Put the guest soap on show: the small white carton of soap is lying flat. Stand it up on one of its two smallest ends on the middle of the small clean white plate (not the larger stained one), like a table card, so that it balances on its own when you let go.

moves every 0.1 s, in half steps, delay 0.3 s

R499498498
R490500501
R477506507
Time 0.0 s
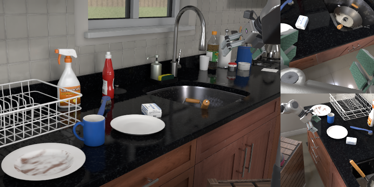C516 R589544554473568568596511527112

R452514519501500497500
R429524533
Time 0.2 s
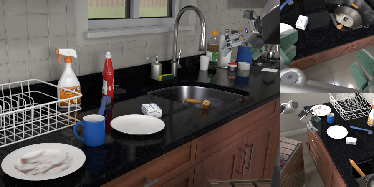C516 R589544555473568568596511527112

R408532542503500497500
R403534545503500497500
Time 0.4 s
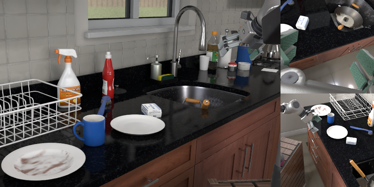C516 R587545556473568568596511527112

R401536546503500497500
R401536546
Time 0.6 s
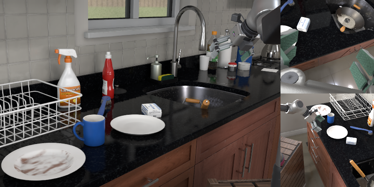C516 R579548560474568568596510527112

R403538545503500497500
R404540547
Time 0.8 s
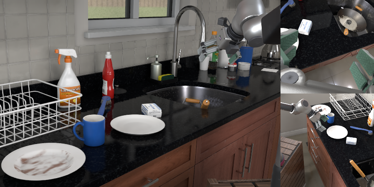C516 R569551565475568569596508527112

R404542549503500497500
R406542549
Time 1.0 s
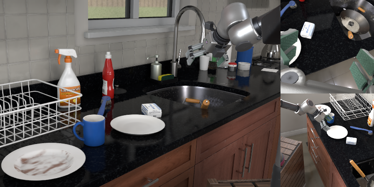C516 R559555569476568569596507527112

R409546550504498499500
R411548549504498499500
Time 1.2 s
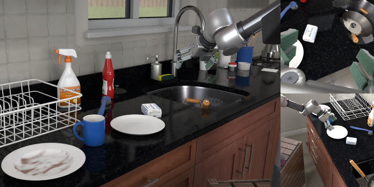C516 R549560574477568570596505526112

R415554550503500497500
R418556551503500497500
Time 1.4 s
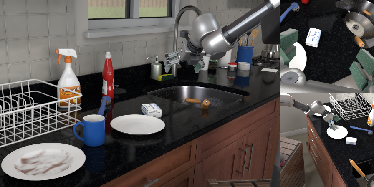C516 R539564579478568570596504526112

R430560550503500497500
R445560545
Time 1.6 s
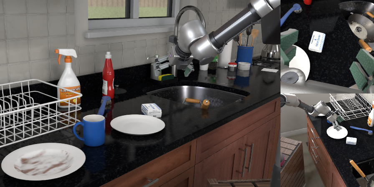C516 R530570584478567571596503527112

R467550534504500499500
R484536522
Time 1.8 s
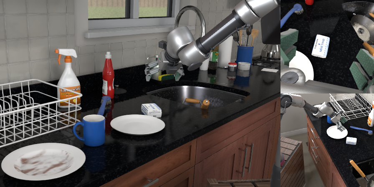C516 R524575588480567571596501526112

R495518510
hold
